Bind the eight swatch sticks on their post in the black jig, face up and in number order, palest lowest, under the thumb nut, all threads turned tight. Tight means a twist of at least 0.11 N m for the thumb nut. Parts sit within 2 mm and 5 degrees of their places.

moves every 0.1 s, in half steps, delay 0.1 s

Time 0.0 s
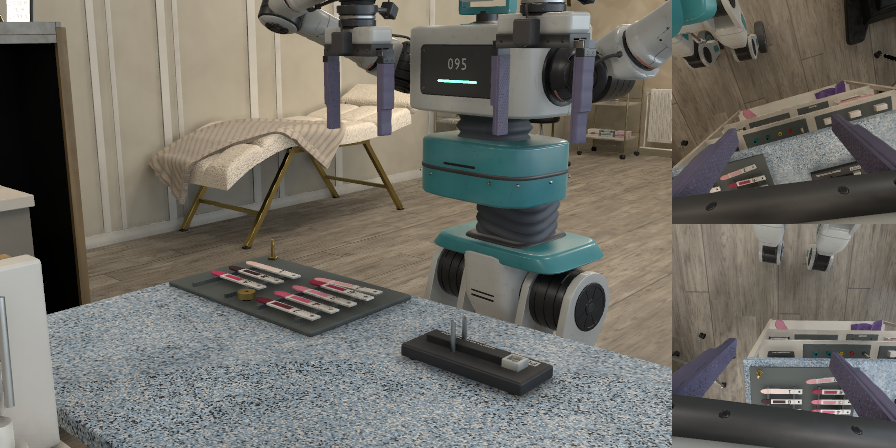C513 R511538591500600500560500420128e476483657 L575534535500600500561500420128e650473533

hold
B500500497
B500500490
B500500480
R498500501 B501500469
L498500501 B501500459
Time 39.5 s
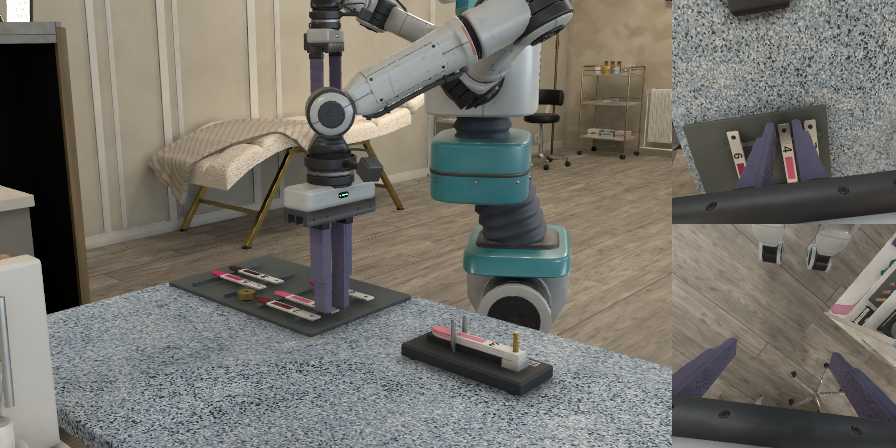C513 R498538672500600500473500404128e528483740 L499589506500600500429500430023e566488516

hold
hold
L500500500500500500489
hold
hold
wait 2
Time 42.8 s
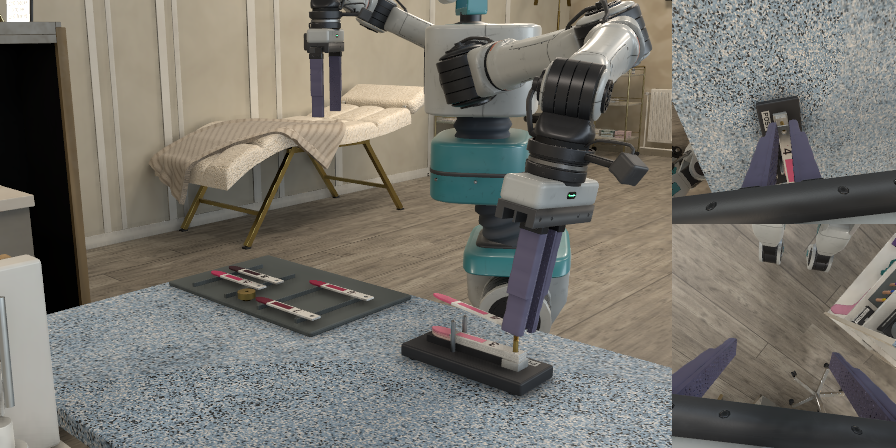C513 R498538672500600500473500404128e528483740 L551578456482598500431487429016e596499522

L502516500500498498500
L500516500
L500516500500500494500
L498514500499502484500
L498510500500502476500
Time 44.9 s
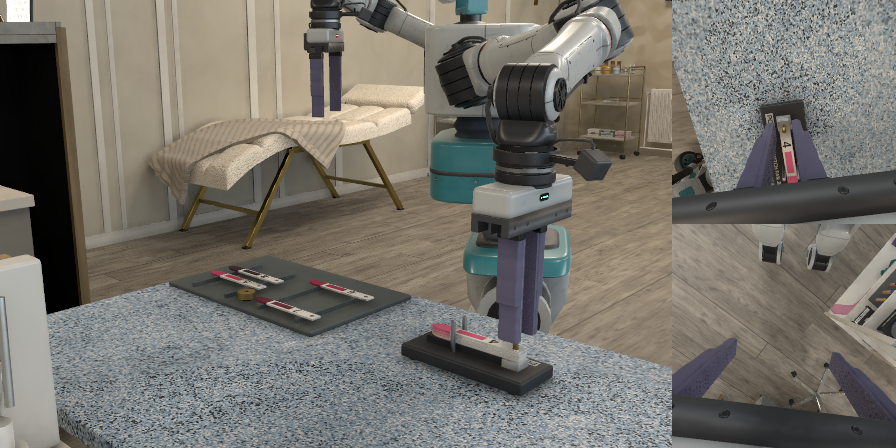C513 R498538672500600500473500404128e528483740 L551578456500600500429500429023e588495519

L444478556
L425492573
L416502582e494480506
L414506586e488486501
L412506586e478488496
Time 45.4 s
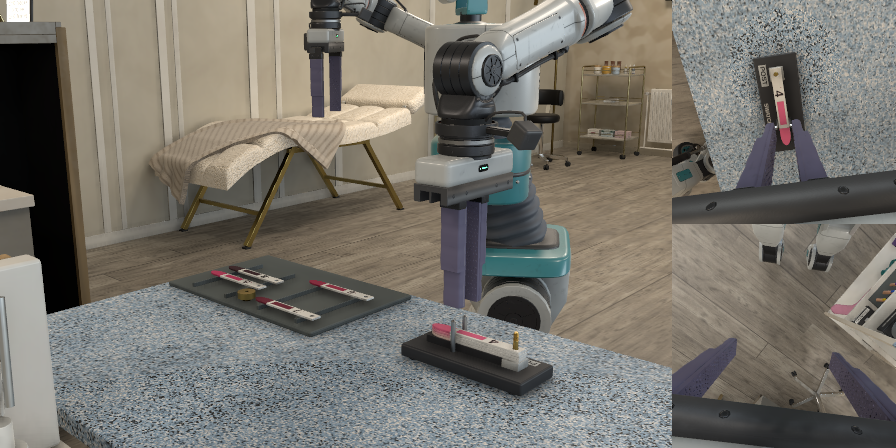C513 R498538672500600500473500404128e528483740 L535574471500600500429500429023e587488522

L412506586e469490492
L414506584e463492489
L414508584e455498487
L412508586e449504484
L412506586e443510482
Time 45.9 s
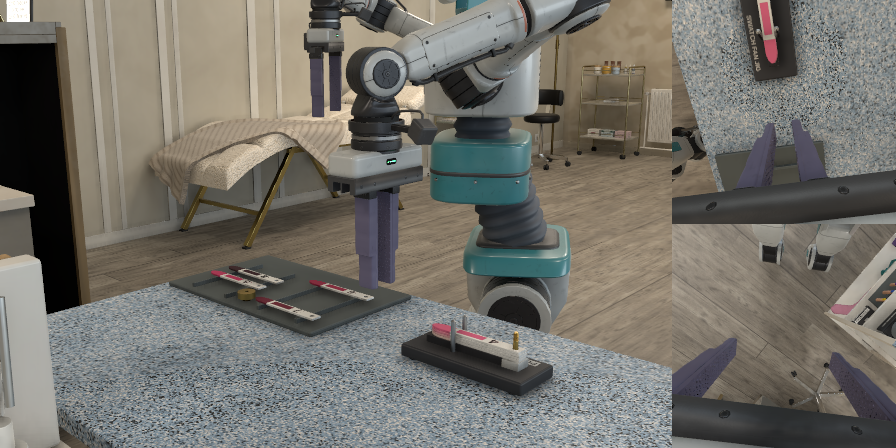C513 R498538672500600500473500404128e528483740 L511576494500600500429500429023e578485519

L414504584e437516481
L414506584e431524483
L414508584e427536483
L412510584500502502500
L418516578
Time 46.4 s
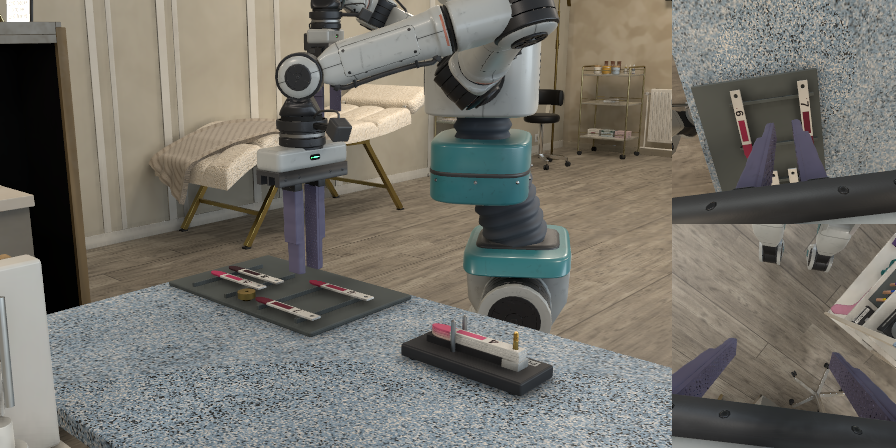C513 R498538672500600500473500404128e528483740 L488577518500600500429500429023e560491514

L433528567
L452534547
L474536524
L491528507
L500514500
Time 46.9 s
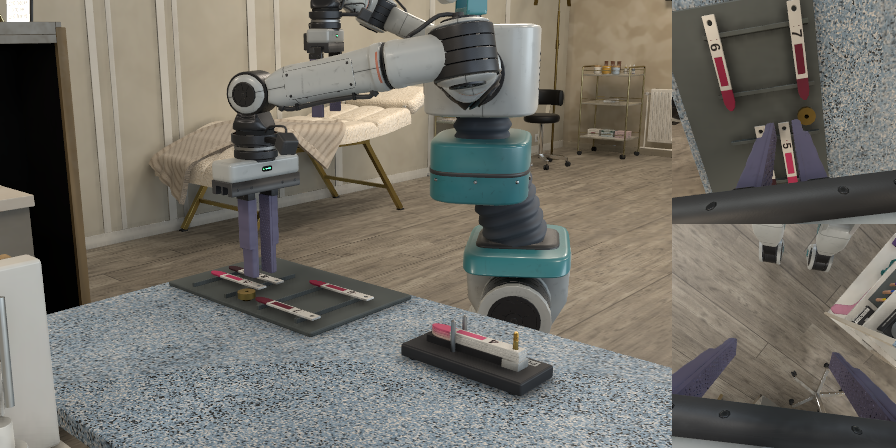C513 R497538672500600500473500404128e528483740 L472585533500600500429500430023e543503513

hold
L500500500
hold
L500502502
L502508504500498500500
L502514504
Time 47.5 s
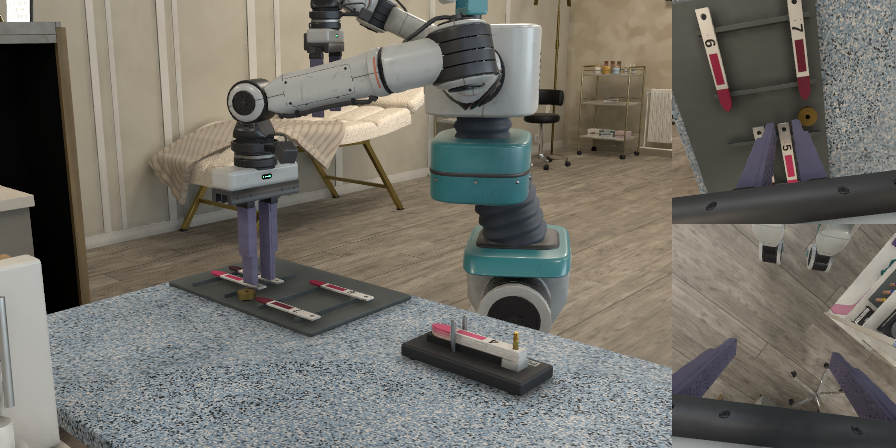C513 R498538672500600500473500404128e528483740 L472587533500600500429500430023e543503513

L500516502
L500512502
L500506500
hold
hold
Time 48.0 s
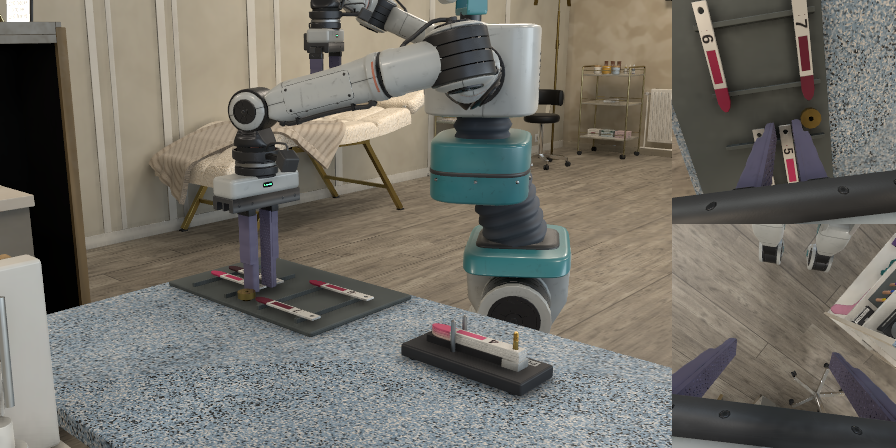C513 R498538672500600500473500404128e528483740 L472590534500600500429500429023e542504513

hold
L500500500500500500489
hold
hold
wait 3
L500482500
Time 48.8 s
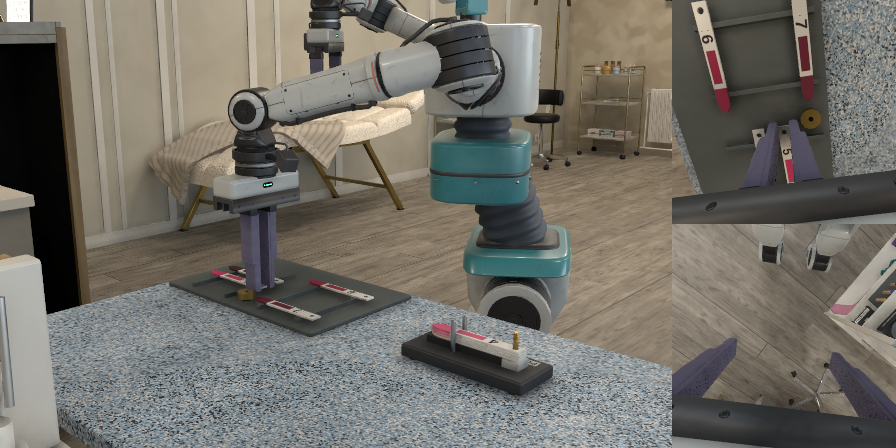C513 R498538672500600500473500404128e528483740 L472590534500600500429500429016e542504513

L500452500
L517432483
L545428455
L571444431e582438506
L588472416e591442513
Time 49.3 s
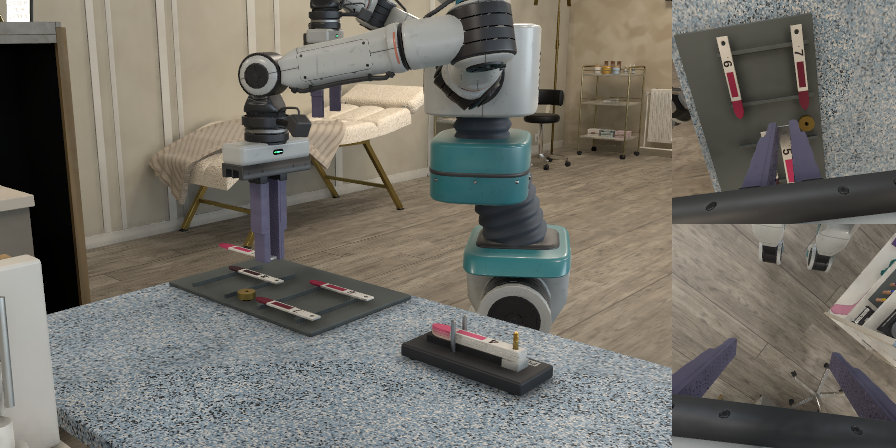C513 R497538672500600500473500404128e528483740 L478575527499600500429499429016e549497513

L593492411e589454517
L595498409e581466520
L595500409e575478519
L595500407e567488519
L593500407500500500500e563494519
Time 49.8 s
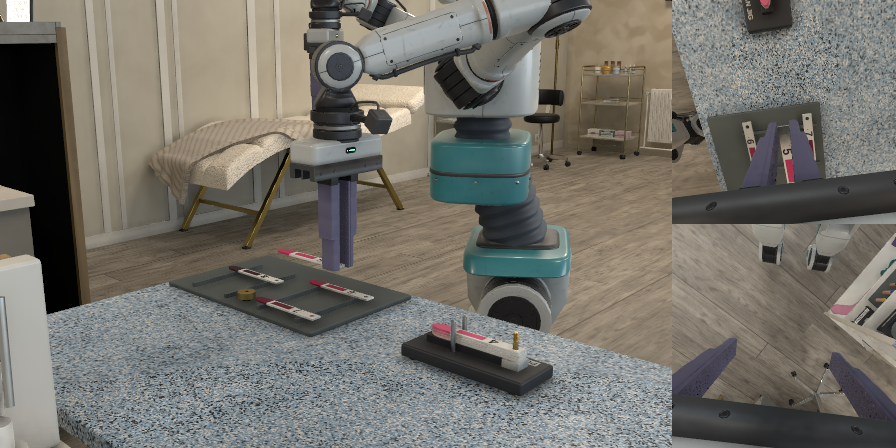C513 R498537672500600500473500404128e528483740 L504573503499600501430500429016e573486518

L593500409500500504500e561504518
L591500408499500508500e563514519
L591500408499500512500
L591500408497500512500
L591500408497500512500
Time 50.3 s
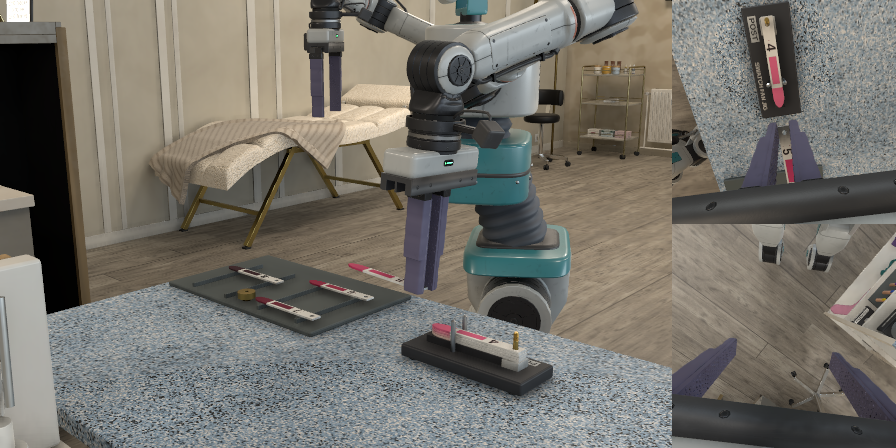C513 R498538672500600500473500404128e528483740 L529573478491600501430495429016e590488523

L587502412499502510500e526538502
L580506422499502508500e512538495
L563512438498500504500e503532492
L539518459498500502500
L518516479
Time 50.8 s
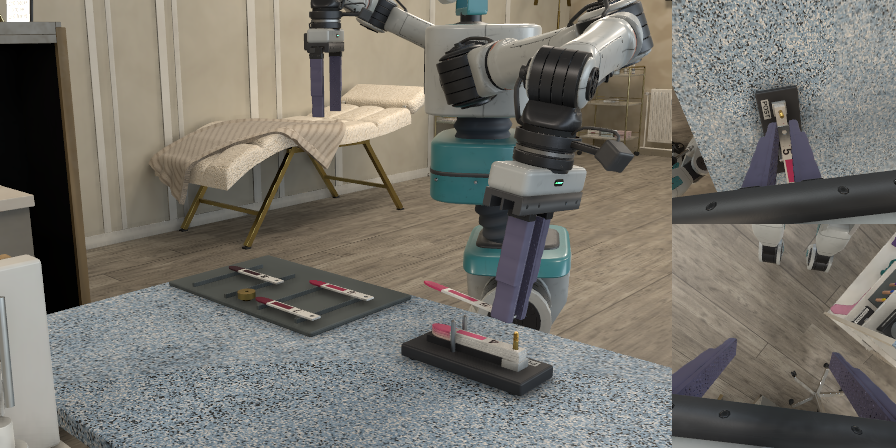C513 R498538672500600500473500404128e528483740 L550575457483599501430489429016e596498523

L505508492
L502502498
hold
hold
L500506500
L500514500500498502500
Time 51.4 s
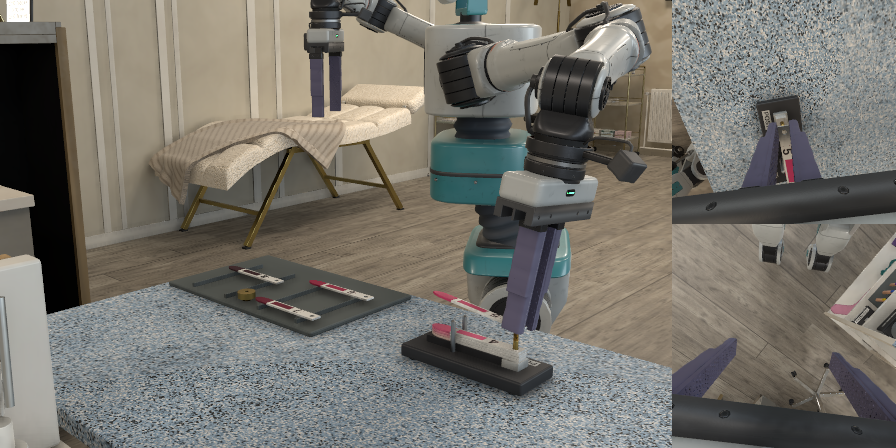C513 R498538672500600500473500404128e528483740 L551577456483599500430488429016e596500522

L500516500
L502514498500496500500
L502514500
L500516500500500498500
L500512500501502488500
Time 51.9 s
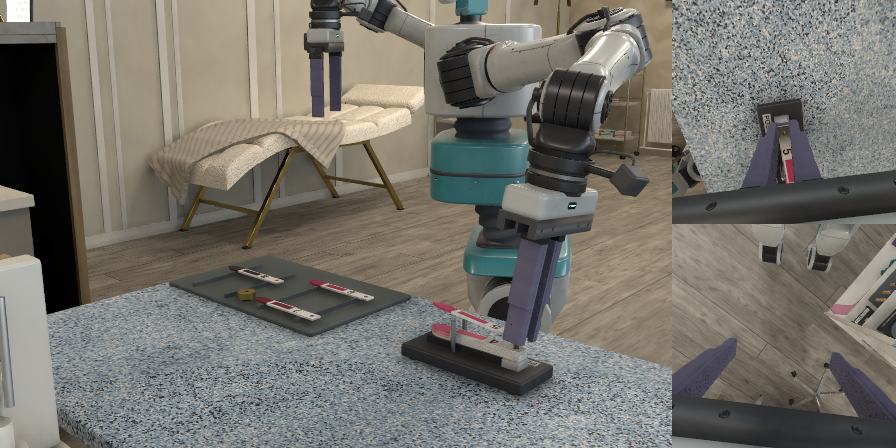C513 R498538672500600500473500404128e528483740 L551581455483598500432488428016e596501522

L498508500499502480500
L498506500500502478500
L500504500499502480500
hold
hold
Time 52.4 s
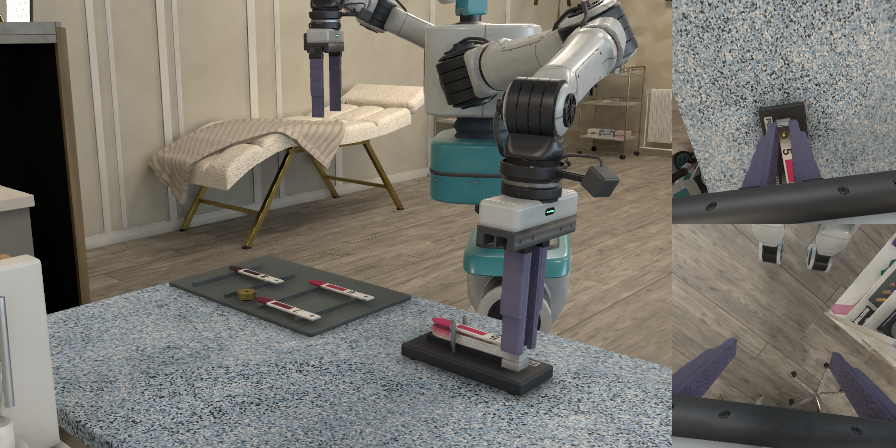C513 R498538672500600500473500404128e528483740 L551583455498600500429499429016e589498519

L500500500500500500500
hold
L500500500500500500510
L500500500500500500507
hold
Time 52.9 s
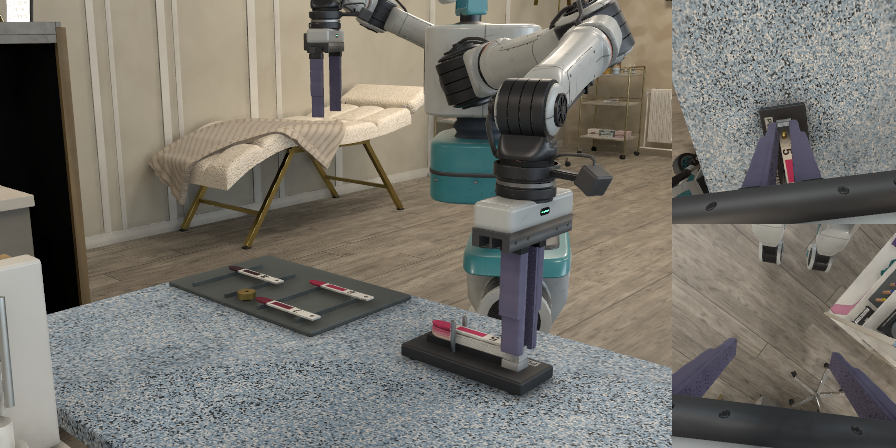C513 R498538672500600500473500404128e528483740 L551583455500600500429500429016e588498519

hold
hold
hold
L500496500
L498474500
L496454504
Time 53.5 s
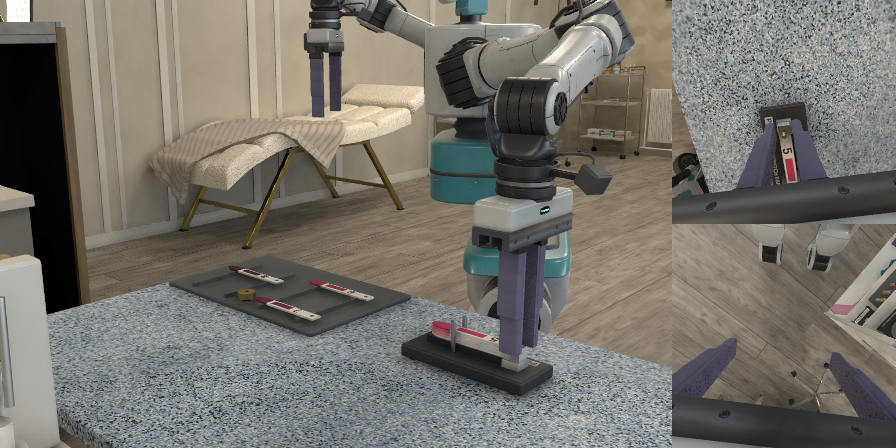C513 R498538672500600500473500404128e528483740 L551582456500600500429500429023e588498519

L482456529
L466470558e523470520
L448486584e524472522
L437500600e517472519
L432508607e507474515
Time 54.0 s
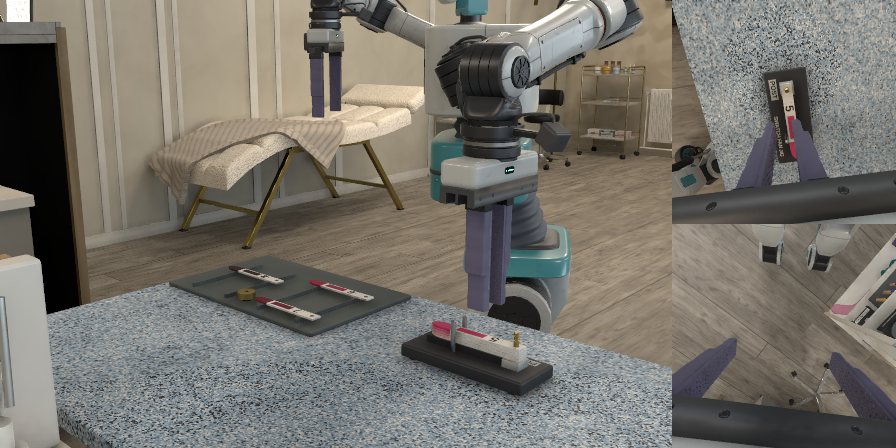C513 R498538672500600500473500404128e528483740 L542574470500600500429500429023e592490523

L434510607e499478508
L434510609e492480503
L432510609e482484499
L432510609e471488492
L434514605e463494485
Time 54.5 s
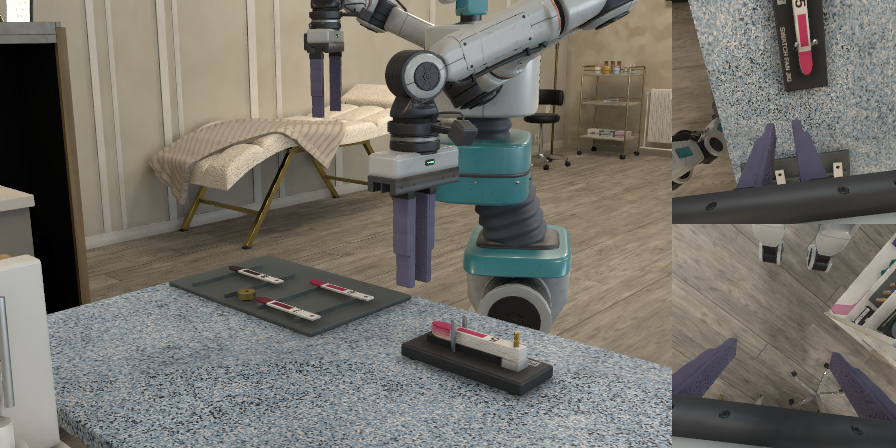C513 R498538672500600500473500404128e528483740 L524577499500600499429500429023e591483525

L441524594
L450534579
L470538550
L486536521
L496522506502502500500
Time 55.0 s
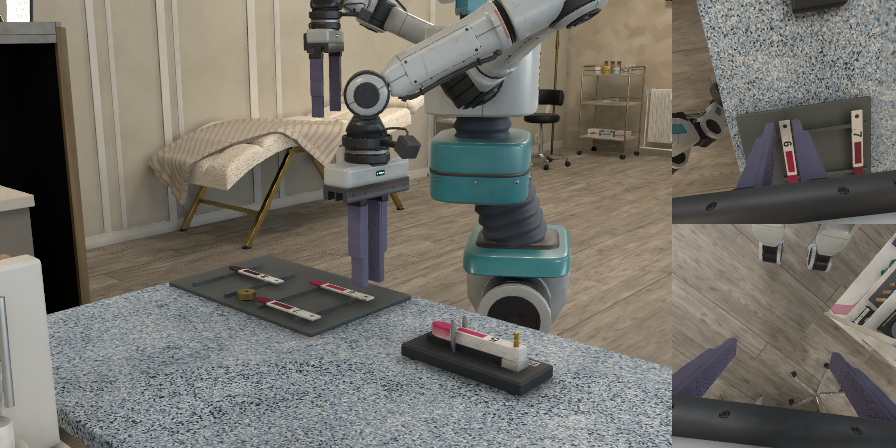C513 R497538672500600500473500404128e528483740 L512585519500600500429500429023e579483520

hold
hold
L502500500
hold
L500502498500498500500
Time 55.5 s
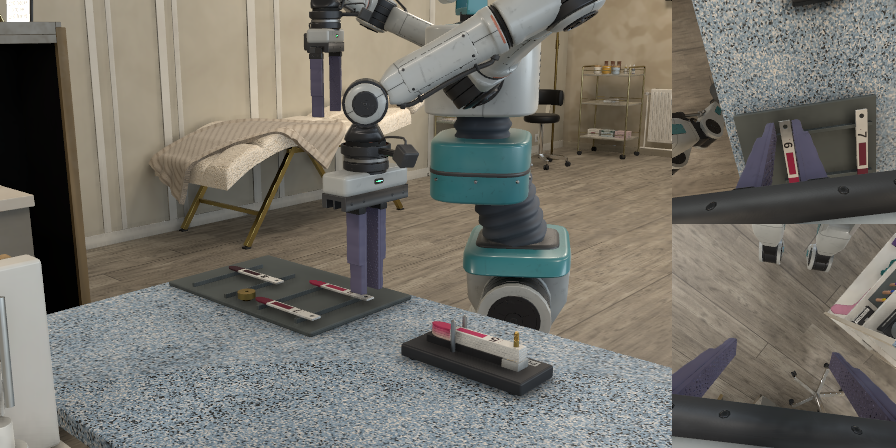C513 R498538672500600500473500404128e528483740 L512586519500600500429500430023e578484520

L500504496
L502508496
L502512498
L500514498
L498514500
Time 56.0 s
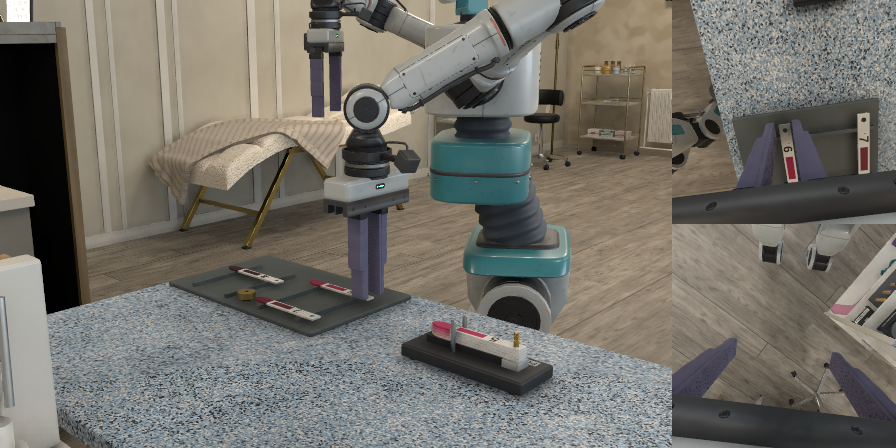C513 R498538672500600500473500404128e528483740 L512588519500600501429501429023e577484519

L500508500
hold
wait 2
L500500500500500500489
hold
hold
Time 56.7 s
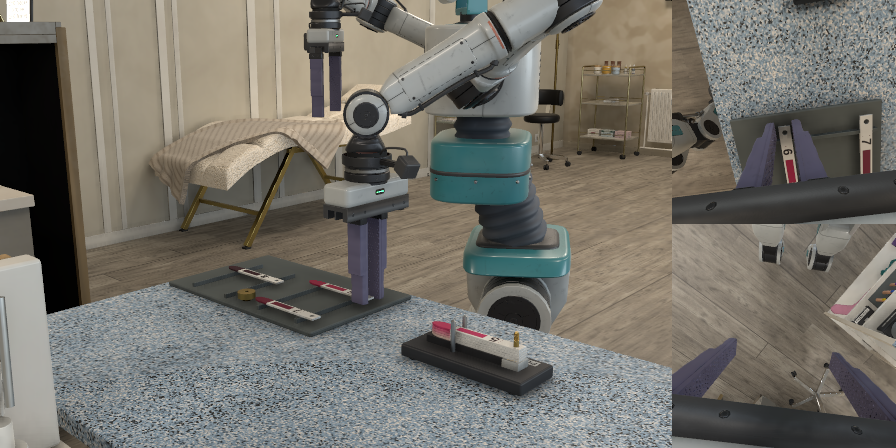C513 R498538672500600500473500404128e528483740 L512590519500600500429501429023e577484519

hold
hold
hold
L500484500
L500458500e520496507
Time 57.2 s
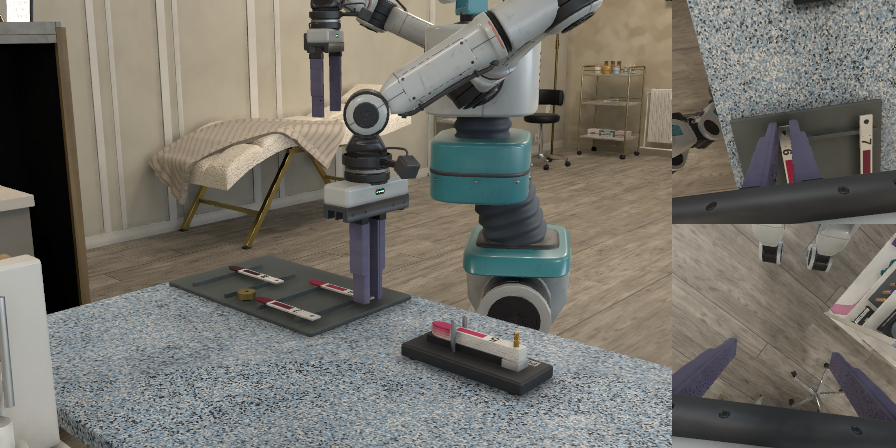C513 R498538672500600500473500404128e528483740 L512590519500600500429501429016e577484519

L509438485e535492515
L527430456e548486524
L545442429e552490526
L559468410e547500519
L565490400e535508513
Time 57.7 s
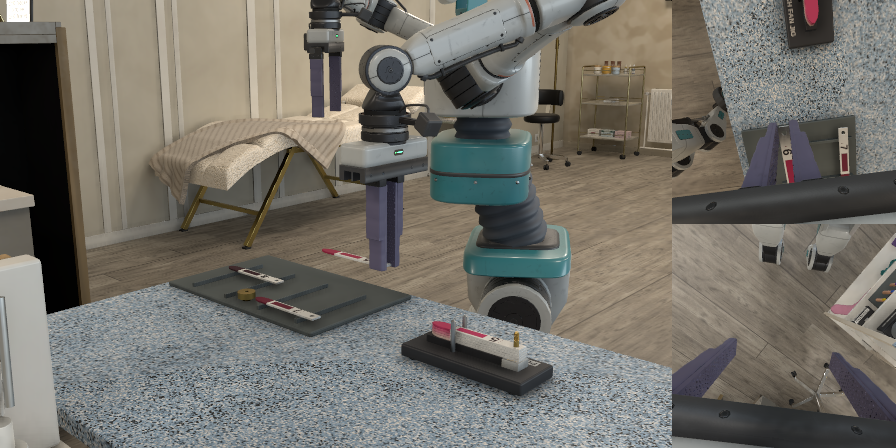C513 R498538672500600500473500404128e528483740 L519574508500600501429500429016e587482524

L566498397e525512508
L566500397498500502500e524520504
L564500396497500508500
L564502396497500512500
L562502396497500514500
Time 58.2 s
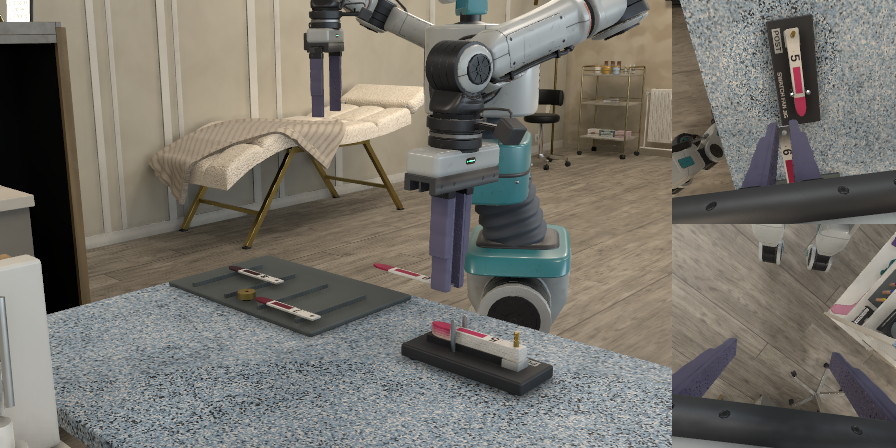C513 R498537672500600500473500404128e528483740 L537574480496600501430498429016e595487526

L557502402499500514500
L550506413499500514500
L539512435497500510500e497542486
L525518458498500506500
L512516477498500504500
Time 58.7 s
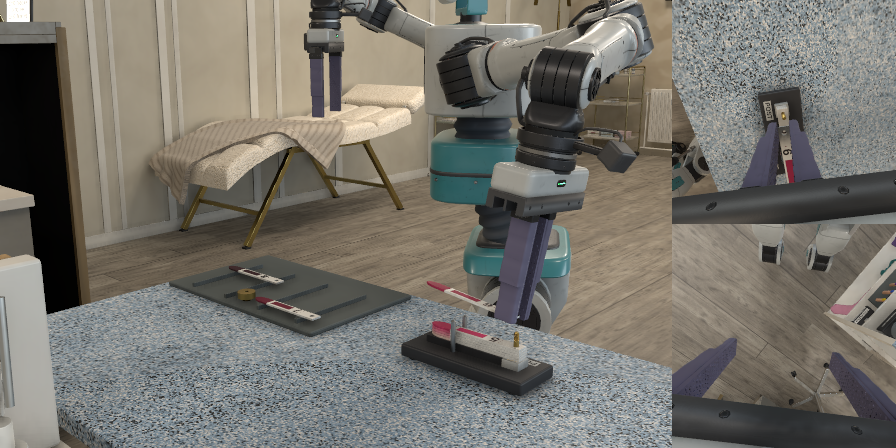C513 R498538672500600500473500404128e528483740 L550576457484599501430489429016e596498523

hold
hold
L500500500
hold
L500504500
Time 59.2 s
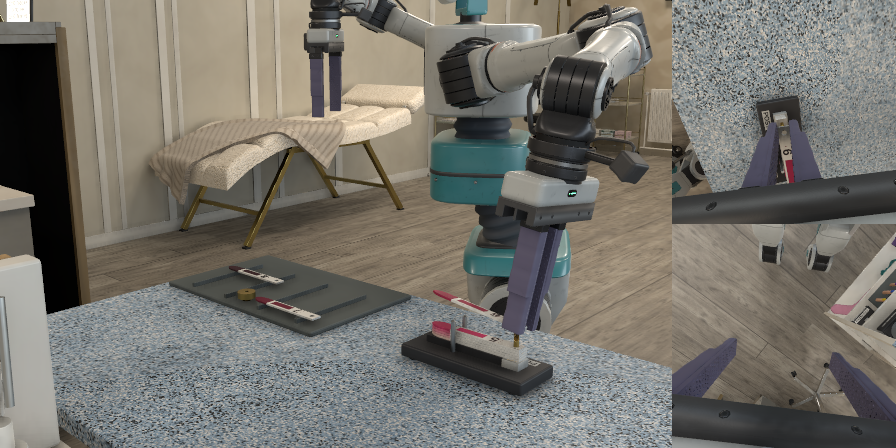C513 R498538672500600500473500404128e528483740 L551577455482598500431488429016e596501522

L498512500
L500516500
L502514500500498498500
L502512500
L502514500500498500500
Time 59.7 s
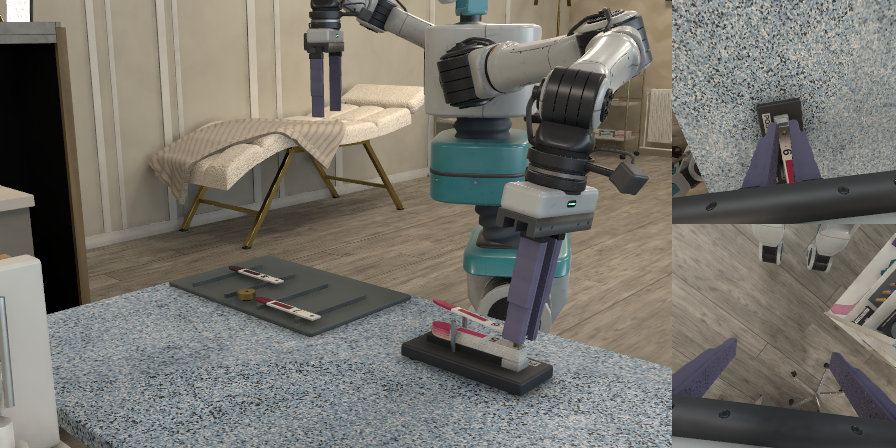C513 R498538672500600500473500404128e528483740 L551580455483599500431488428016e596502522

L500512500500500494500
L498506500499502484500
L498502500500502476500
L498502500500502478500
L500502500499502486500
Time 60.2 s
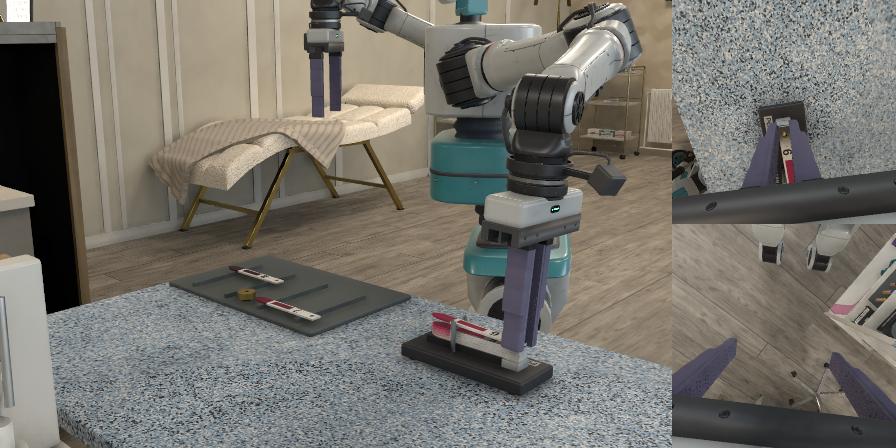C513 R498538672500600500473500404128e528483740 L551582456495600500430497429016e591500520

L500500500500500494500
L500500500
hold
hold
L500500500500500500510
L500500500500500500507
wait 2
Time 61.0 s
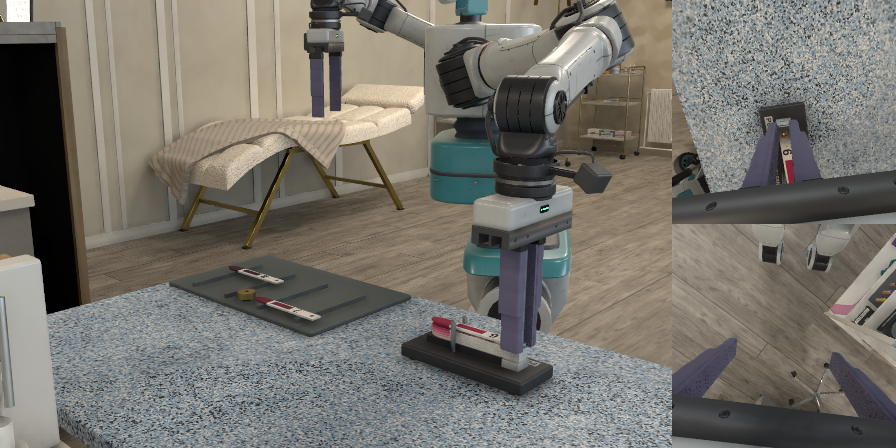C513 R498538672500600500473500404128e528483740 L551583455500600500429500429016e588498519

hold
hold
L500488500
L500466500
L487458509
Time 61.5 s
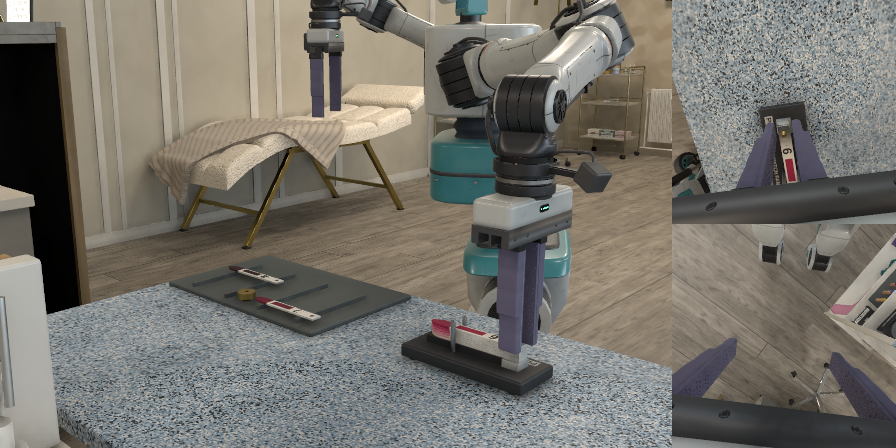C513 R498538672500600500473500404128e528483740 L551582455500600500429500429023e588498519

L462464529
L434480549e498478506
L413496564e492486501
L403506571e480486497
L400508573e471488492
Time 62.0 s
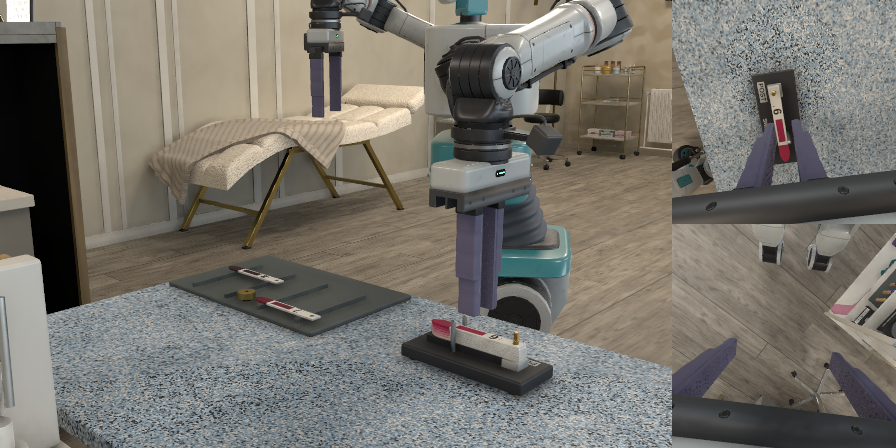C513 R498538672500600500473500404128e528483740 L538574465500600500429500429023e587492520

L400508575e465494489
L400510575e457498487
L400512573e451504484
L400512573e447508484
L409520568e443514484
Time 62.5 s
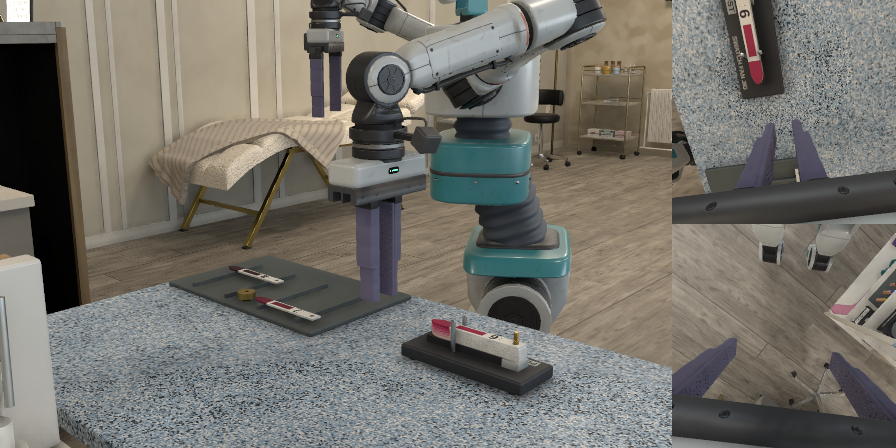C513 R498538672500600500473500404128e528483740 L511577485500600500429500429023e576490517

L419530560e443520486
L443536542500502502500e455520489
L470538522
L489528507
L498512502
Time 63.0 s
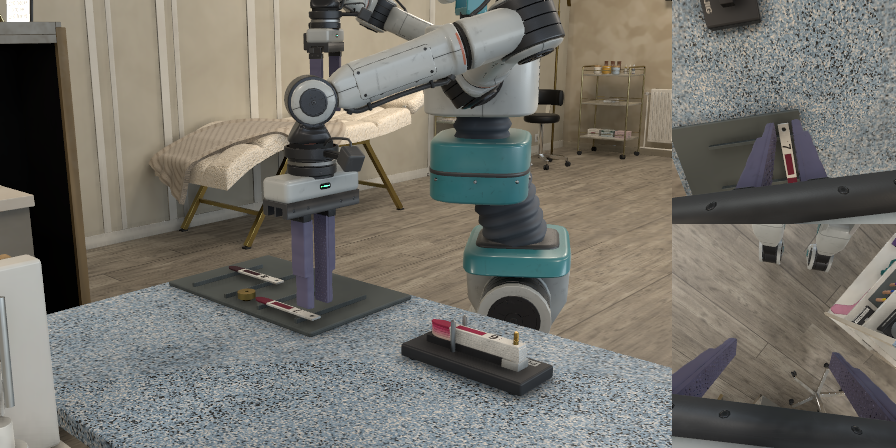C513 R497537672500600500473500404128e528483740 L493585499500600500429500430023e563495513

L500502500
hold
hold
L500506502500498500500
L500512504
L500516504
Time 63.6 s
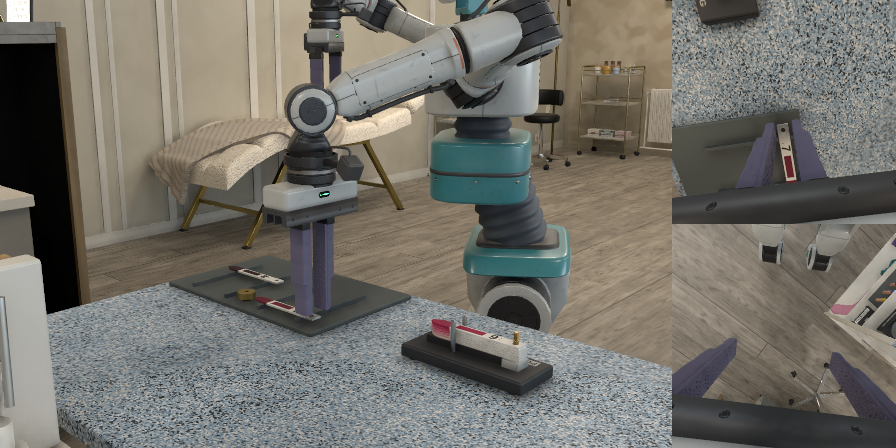C513 R498538672500600500473500404128e528483740 L493587499500600500429500429023e563495513

L500514502
L500508500
hold
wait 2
L502500500500500500489
hold
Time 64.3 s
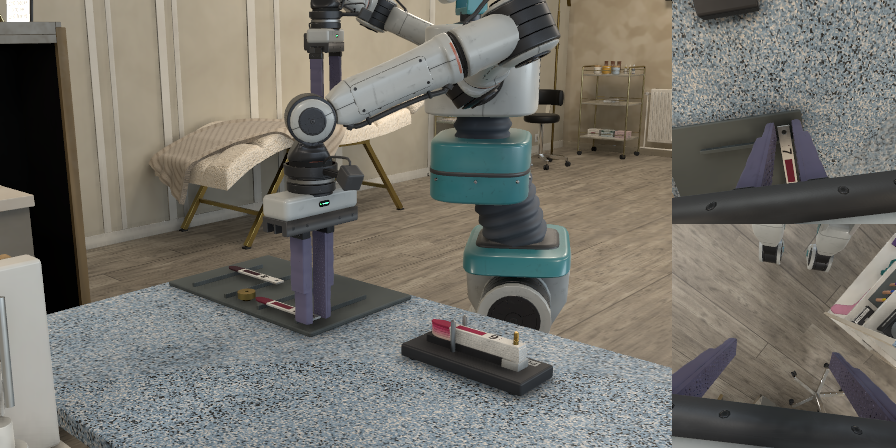C513 R498538672500600500473500404128e528483740 L493590500500600500429500429023e562495513

L500500500
hold
L500486500
L500458500
L515438489
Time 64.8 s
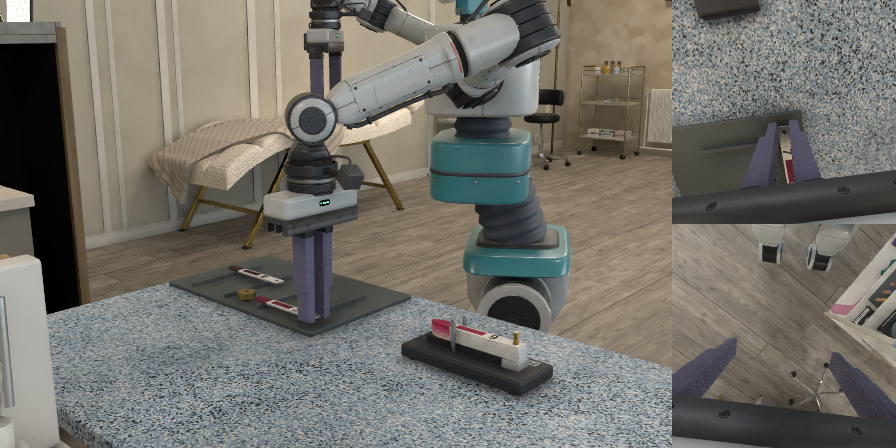C513 R498538672500600500473500404128e528483740 L493589500500600500429500429016e562495513

L540430471e543484509
L568442451
L587466436
L595488429
L595498429e551496516
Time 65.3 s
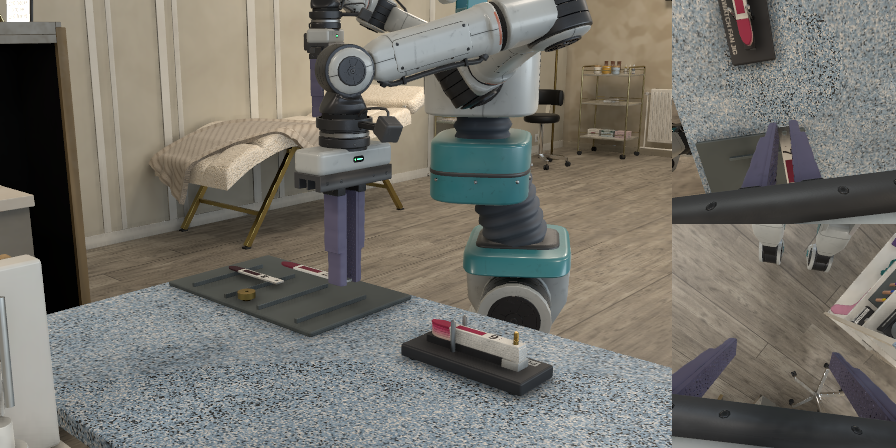C513 R498538672500600500473500404128e528483740 L506574490499600500429499429016e575490516

L595500429500500502500e551508514
L595500429500500506500e555514516
L595500429499500510500e553520516
L593502429499500514500e549526514
L587504432499500514500e539530511
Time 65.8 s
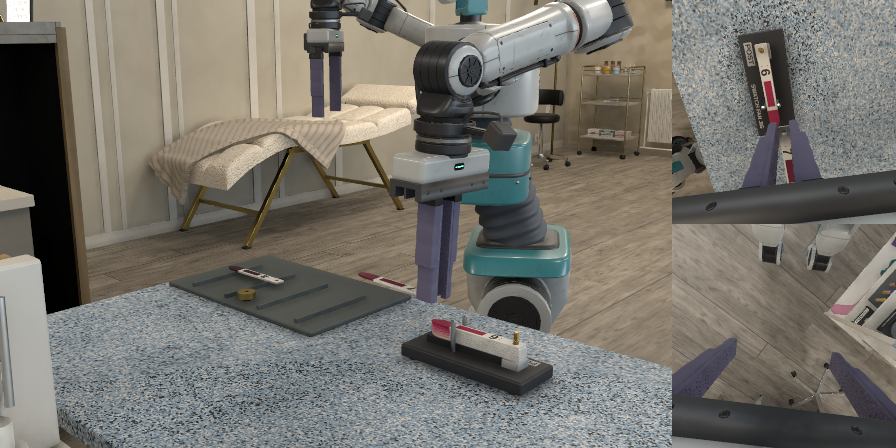C513 R498538672500600500473500404128e528483740 L532574470494600501429496429016e589492521

L577506439499500512500e526532506
L557510454499500510500
L536516471500500506500
L519516483498500504500
hold
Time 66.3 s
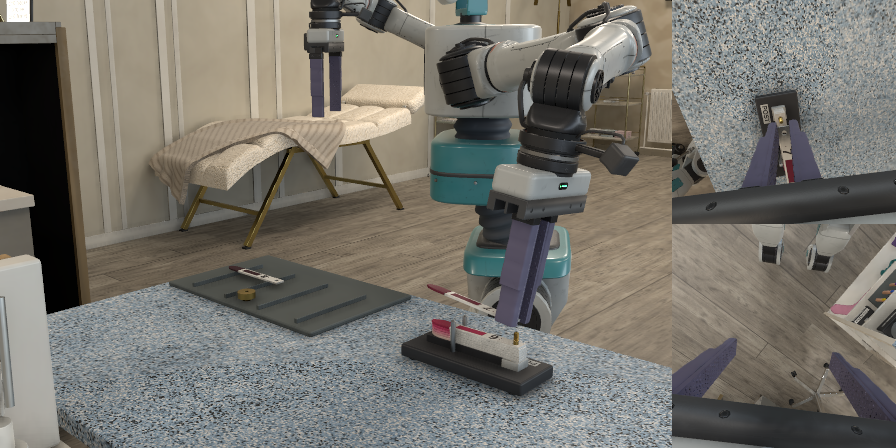C513 R498538672500600500473500404128e528483740 L550576456483599501430489429016e596500522

hold
hold
L500500500
L500504500
L502512500
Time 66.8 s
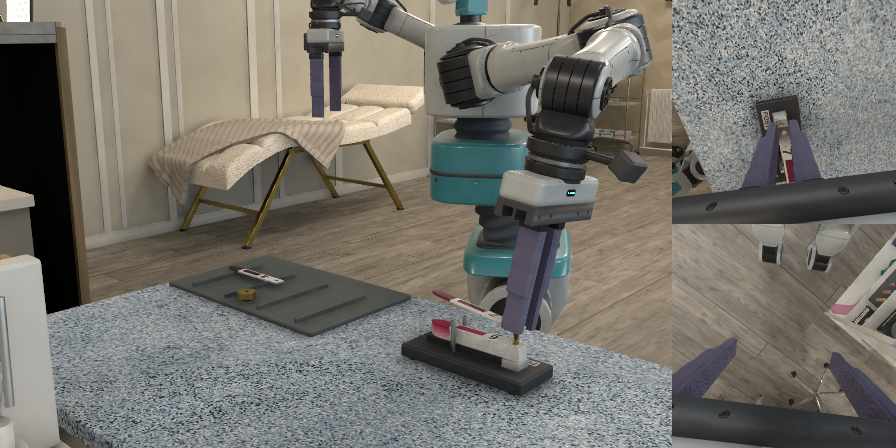C513 R498538672500600500473500404128e528483740 L551577455482598500430488429016e596501522

L502516498500498498500
L502514498502496498500
L502512500
L502510500
L500508500498500494500
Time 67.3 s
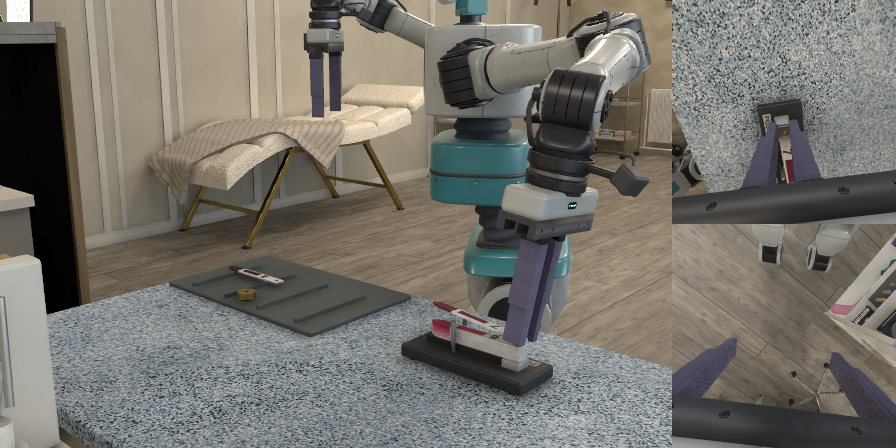C513 R498538672500600500473500404128e528483740 L552581455483599501432489428016e596502521

L498506500499502484500
L498504502500504478500
L498502500500502478500
L500500500499500484500
hold
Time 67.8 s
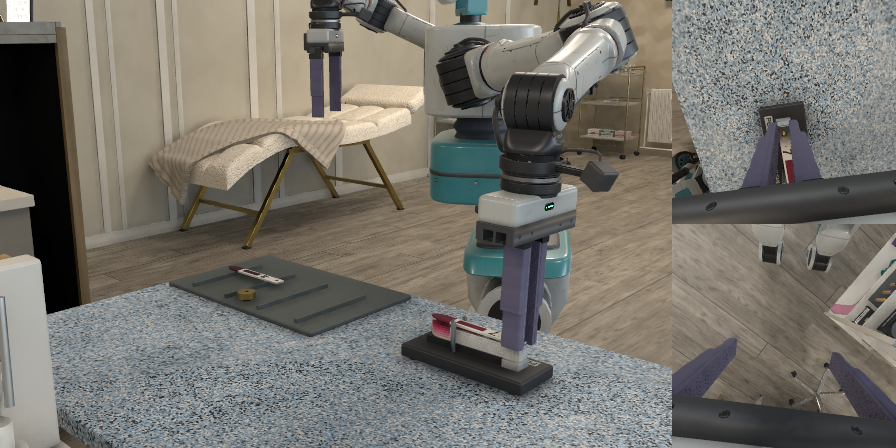C513 R498538672500600500473500404128e528483740 L551582455499600500429499429016e590499519

hold
hold
L500500500500500500510
L500500500500500500507
hold
hold
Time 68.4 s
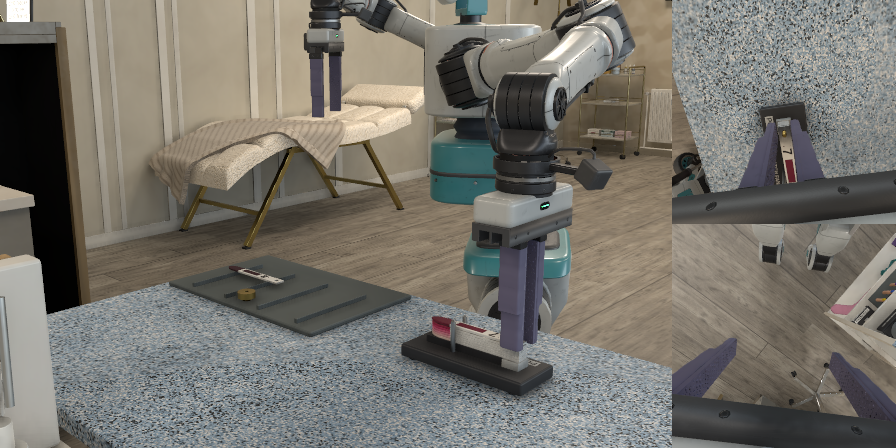C513 R498538672500600500473500404128e528483740 L551582455500600500430500429026e588498519

L500490500
L500470500
L489460513
L469466536e509478509
L445478560e511478511
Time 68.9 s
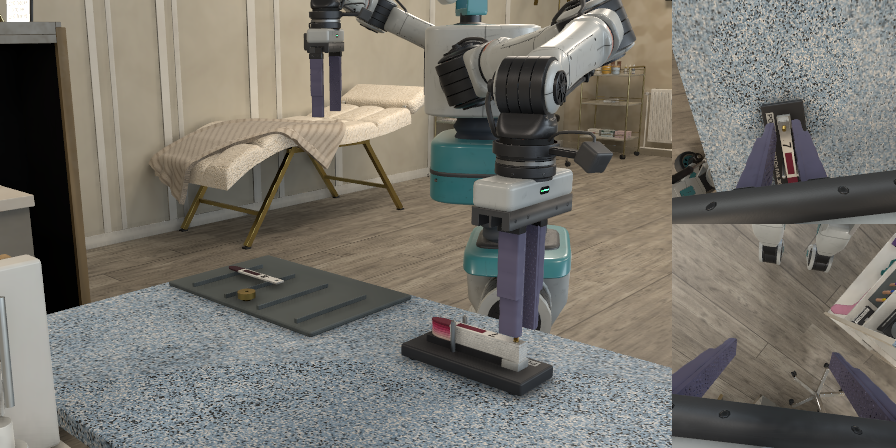C513 R498538672500600500473500404128e528483740 L551577456500600500430500429023e589496520

L430492579e507476511
L423500591e501478508
L421504594
L419506592
L419506592
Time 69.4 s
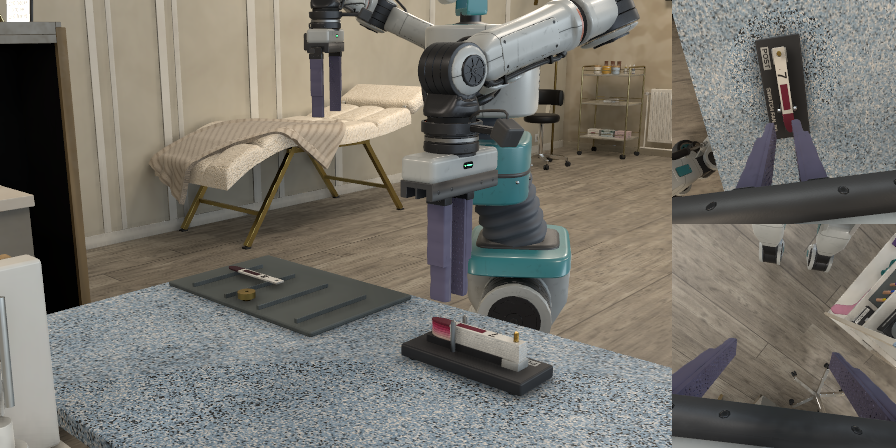C513 R498538672500600500473500404128e528483740 L532574477500600499430500429023e590489522

L419506594e469496488
L419506594e461504483
L419506592
L419506592
L419506592
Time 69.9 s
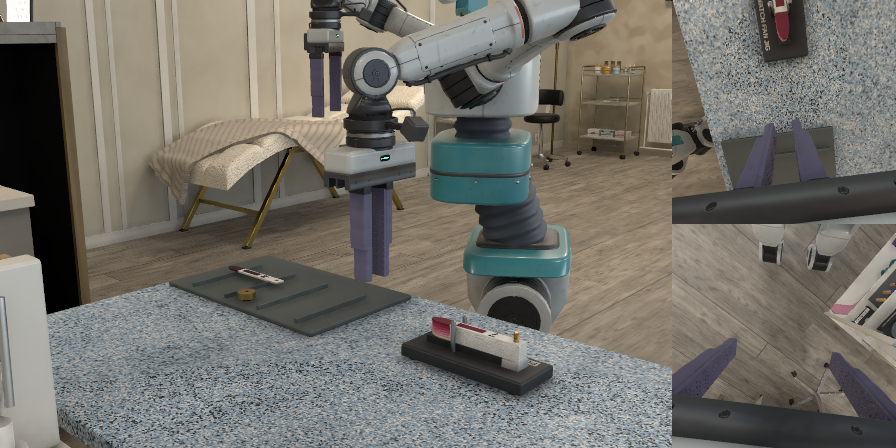C513 R498538672500600500473500404128e528483740 L510576503500600499429500429023e580487519

L419506592e433524477
L421506592
L421508592502502502500
L426516585
L436528574
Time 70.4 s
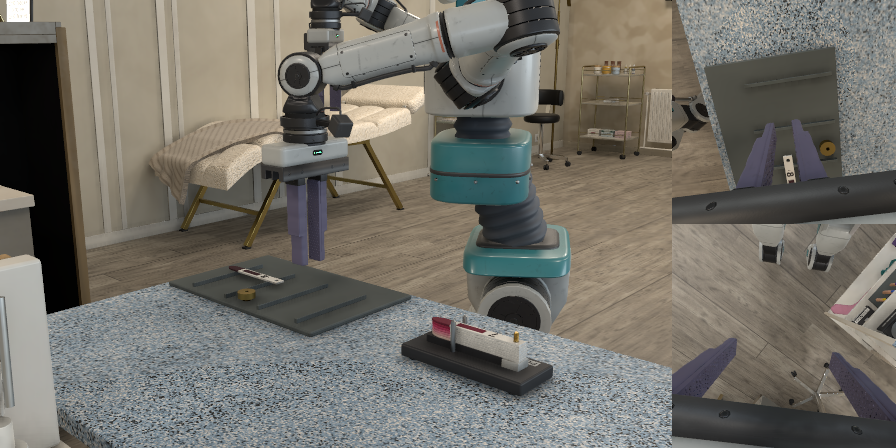C513 R498538672500600500473500404128e528483740 L488577528500600500429500430023e560493514

L454534553
L476536528
L491528509
L498514502
hold
